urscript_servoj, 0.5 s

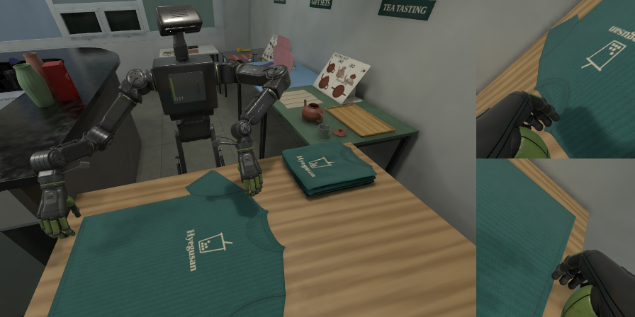R joints 41 40 -6 71 41 -76 -8, 595 -462 881, 0 0 -100, 100 -1 0, 60, tips 15 9 125, 21 84 126, 4 84 125, -12 85 122, -28 87 109. L joints 100 32 -118 91 59 -51 76, 596 145 881, 0 1 -100, -100 1 0, 60, tips 15 -9 125, 21 -84 126, 4 -84 125, -12 -85 122, -27 -86 109. Torso joints 391. Base. Camera 1151 -17 1488, -76 18 -63, 26 97 -3
servoj([0.7209, 0.6997, -0.0993, 1.2387, 0.7220, -1.3255, -0.1322]) # right
rq_move(95) # right
set_thumb([0.015, 0.009, 0.125]) # right
set_index([0.021, 0.084, 0.126]) # right
set_middle([0.004, 0.084, 0.125]) # right
set_ring([-0.012, 0.085, 0.122]) # right
set_little([-0.028, 0.087, 0.109]) # right
servoj([1.7429, 0.5548, -2.0599, 1.5818, 1.0334, -0.8961, 1.3186]) # left
rq_move(95) # left
set_thumb([0.015, -0.009, 0.125]) # left
set_index([0.021, -0.084, 0.126]) # left
set_middle([0.004, -0.084, 0.125]) # left
set_ring([-0.012, -0.085, 0.122]) # left
set_little([-0.027, -0.086, 0.109]) # left
set_torso([0.391])
set_base([0.000, 0.000, 0.0000])

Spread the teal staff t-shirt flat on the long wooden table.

servoj([0.6908, 0.6706, -0.1101, 1.1925, 0.7082, -1.2518, -0.1469]) # right
servoj([1.6750, 0.5366, -2.0622, 1.5323, 0.9791, -0.8607, 1.3383]) # left
rq_move(94) # left
set_base([0.000, 0.000, 0.0001])
